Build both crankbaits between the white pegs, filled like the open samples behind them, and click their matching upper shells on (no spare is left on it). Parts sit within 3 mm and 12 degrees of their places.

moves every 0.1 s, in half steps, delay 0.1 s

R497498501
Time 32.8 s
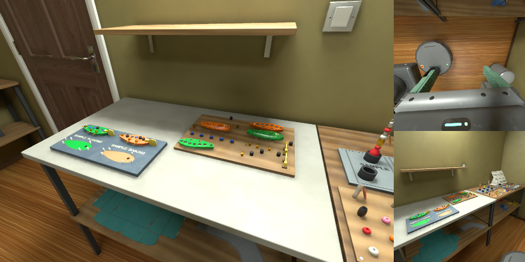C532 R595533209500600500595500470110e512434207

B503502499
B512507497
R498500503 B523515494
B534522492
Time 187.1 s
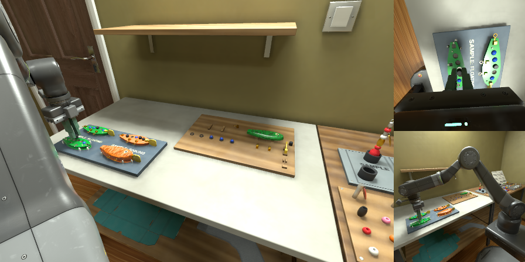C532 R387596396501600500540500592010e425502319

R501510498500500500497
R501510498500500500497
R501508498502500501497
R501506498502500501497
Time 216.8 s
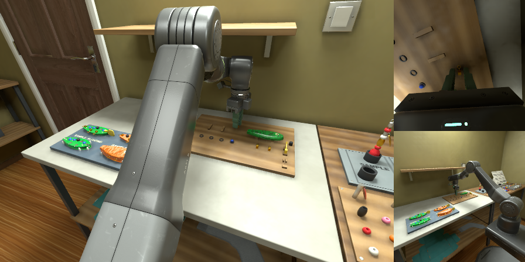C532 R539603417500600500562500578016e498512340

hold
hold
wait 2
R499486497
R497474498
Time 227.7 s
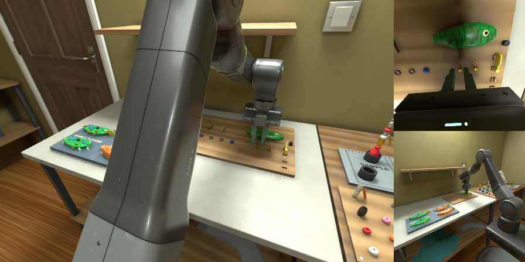C532 R551600382500600500592500460020e502494319

R499514497
R498510499
R498506499
R498502499
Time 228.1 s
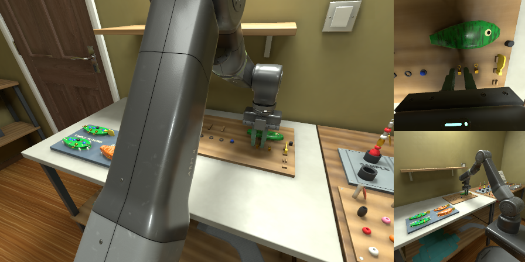C532 R551603382500600500592500460020e502495320

hold
R499498497500498500480
hold
R500498500500500500500
hold
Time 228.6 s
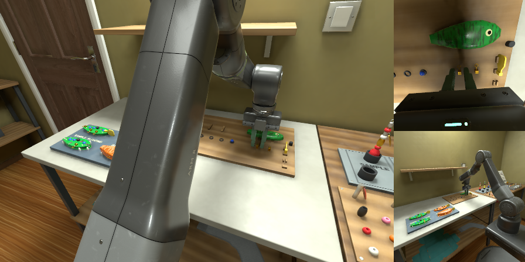C532 R551603382500600500592500461020e502495320

hold
hold
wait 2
R499488497
R494476499
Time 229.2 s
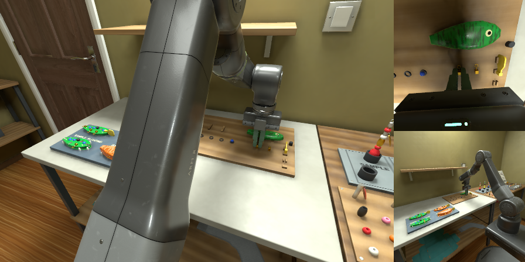C532 R551603382500600500592500461007e502495320

R475466499500498500500
R450464502500492500500
R417470505500478500500
R388482506500460500500
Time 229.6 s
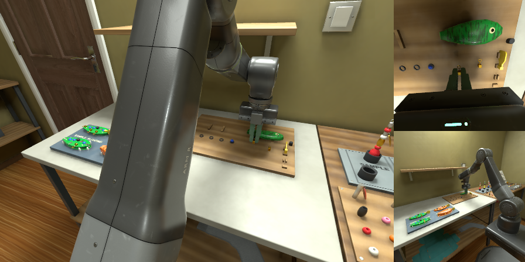C532 R543596382500600500594500465007e495490316

R372490505500440500500
R368494505500426500500
R368496508499418502500
R369496506499416502500
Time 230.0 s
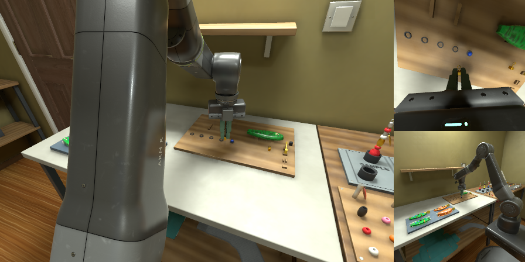C532 R515594384501600500599499513007e481485312

R369494506500418500500
R368494505500418500500
R366496507501418503500
R368496508501416503500
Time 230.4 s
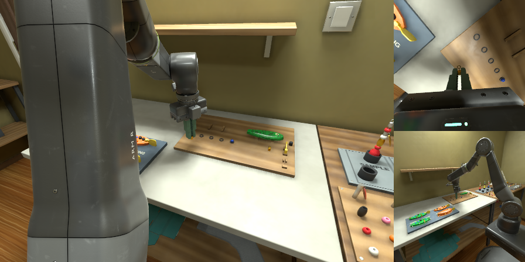C532 R486593386501600500572499570007e469483310

R369496506499416502500
R369494506500418500500
R369494506502418501500
R369494506501418503500
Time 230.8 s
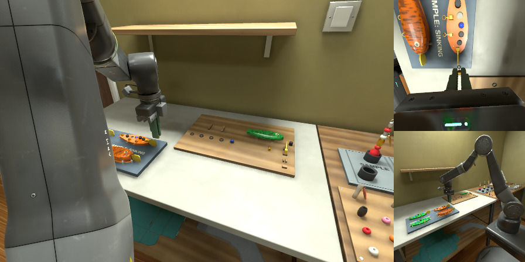C532 R456592387501600500516500599007e457484309

R369496506499418502500
R369496506499416502500
R369494506501416503500
R371494507502418501500
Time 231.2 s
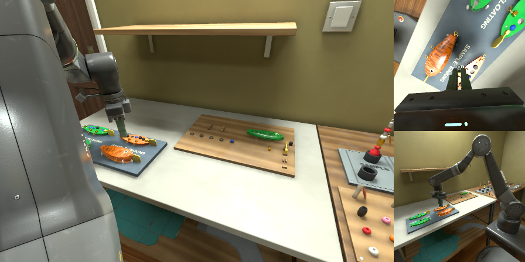C532 R427592389500600500454500589007e445488311

R371496507502422501500
R371498507499426502500
R377500504499444502500
R389506504502464501500
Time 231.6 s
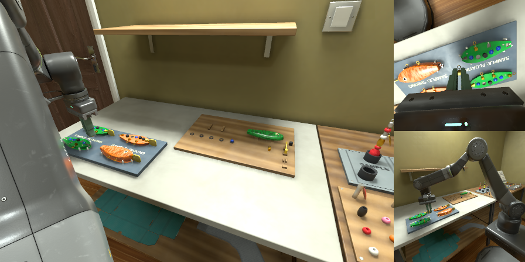C532 R398591391500600500413500549007e431495314

R418512503502482501500
R450518502499494502500
R476514501
R493510500
